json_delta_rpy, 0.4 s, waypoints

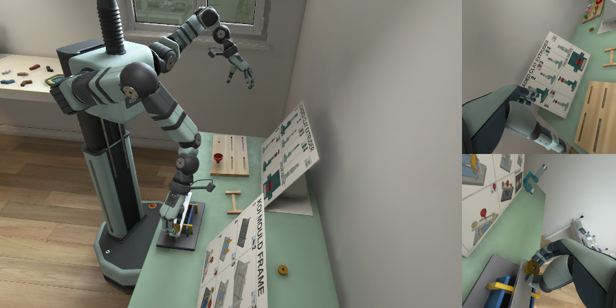R 466 -281 88, 1 1 -100, -3 -100 -1, 22, tips 10 21 104, 20 56 105, 5 56 105, -9 36 47. L 400 299 330, 0 0 -100, -100 0 0, 81, tips 13 10 103, 18 -89 104, 3 -89 105, -11 -90 102. Base. Camera 826 -723 792, -32 73 -60, 90 43 6

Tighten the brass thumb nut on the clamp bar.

{"right": {"position": {"x": 0.6, "y": -1.7, "z": -1.5}, "rotation": {"roll": 0.1, "pitch": 0.4, "yaw": -32.0}, "grip": 0.09, "thumb": {"thumb_x": 5.8, "thumb_y": 14.0, "thumb_z": -4.0}, "index": {"index_x": -1.0, "index_y": -5.2, "index_z": -1.8}, "middle": {"middle_x": 0.1, "middle_y": -2.7, "middle_z": -0.7}, "ring": {"ring_x": 0.0, "ring_y": -0.3, "ring_z": -0.1}}, "left": {"position": {"x": 0.6, "y": -0.6, "z": -0.1}, "rotation": {"roll": 0.0, "pitch": 0.1, "yaw": 0.0}}, "base": {"forward": 0.1, "left": -0.1, "turn_left": 0.0}}
